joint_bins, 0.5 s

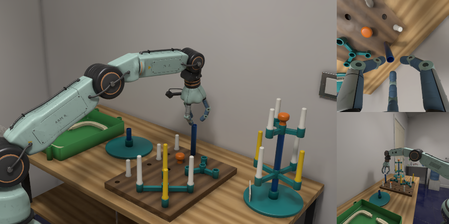R joints 38 48 37 12 75 -25, 570 -408 183, 21 -4 -98, 95 -24 22, 38, tips 0 -27 146, 24 13 146, -23 14 147. Torso joints 214. Base. Camera -902 -734 821, 89 26 -38, 29 -96 2

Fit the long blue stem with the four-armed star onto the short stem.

125 127 161 128 95 124 37 128 136 128 122 125 129 135 124 127 128 128 128 128
